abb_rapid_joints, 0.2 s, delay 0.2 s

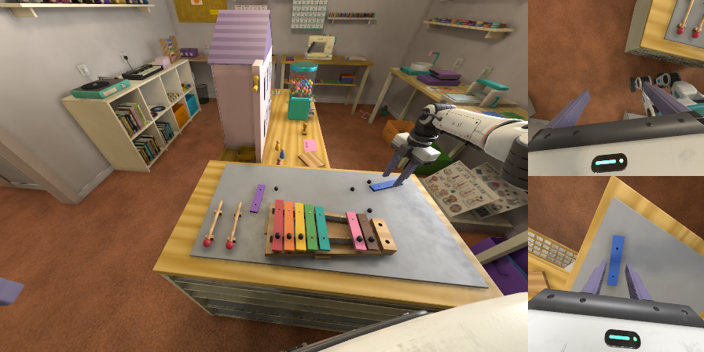R joints 87 55 -109 33 -72 77 65, 501 -622 53, 0 0 -100, -100 -1 0, 45. L joints 128 88 -100 128 109 -111 43, 293 372 259, 0 0 -100, 0 -100 0, 128. Torso joints 365. Base. Head -14 44. Camera 150 -20 538, 70 -17 -69, -24 -97 0
T_ROB_R: MoveAbsJ [87.1,55.4,-109.2,33.1,-72.5,77.2,65.1], vmax, fine, tool0;
T_ROB_R: g_MoveTo 44.7;
T_ROB_L: MoveAbsJ [127.9,87.7,-100.2,127.8,108.9,-110.5,43.4], vmax, fine, tool0;
T_ROB_L: g_MoveTo 128.0;
Set_torso [364.9];
Set_base [0.0,0.0,0.0];
Set_head [-14.0,44.0];

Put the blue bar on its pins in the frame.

T_ROB_R: MoveAbsJ [86.1,54.7,-109.0,32.2,-72.2,76.5,64.7], vmax, fine, tool0;
T_ROB_L: MoveAbsJ [127.9,87.6,-100.2,127.7,108.9,-110.5,43.4], vmax, fine, tool0;
